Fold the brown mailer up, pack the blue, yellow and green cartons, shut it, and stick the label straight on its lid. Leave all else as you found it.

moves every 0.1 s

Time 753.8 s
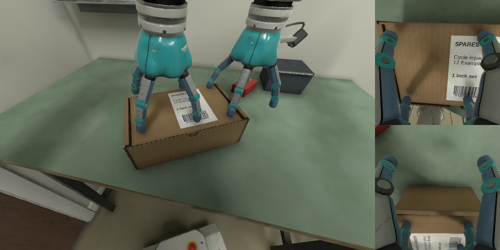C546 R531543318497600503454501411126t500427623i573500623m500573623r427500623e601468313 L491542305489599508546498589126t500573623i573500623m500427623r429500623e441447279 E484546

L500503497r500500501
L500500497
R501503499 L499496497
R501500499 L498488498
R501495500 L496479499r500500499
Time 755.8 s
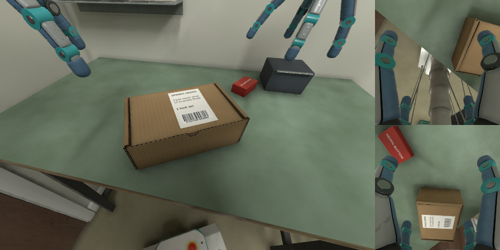C546 R550518324490599504457499410126t500428623i573500623m500572623r427500623e622452298 L455516290500600500525500597126t500573623i573500623m500427623r428500623e400425260 E484546

hold
hold
hold
hold
hold
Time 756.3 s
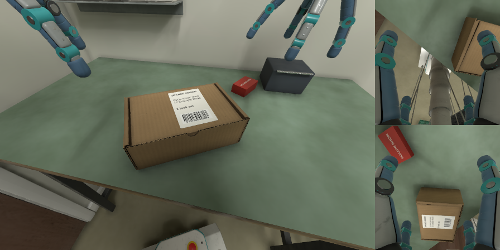C546 R550518324490599504457499410126t500428623i573500623m500572623r427500623e622452298 L455516290500600500525500597126t500573623i573500623m500427623r428500623e400425260 E484546

done
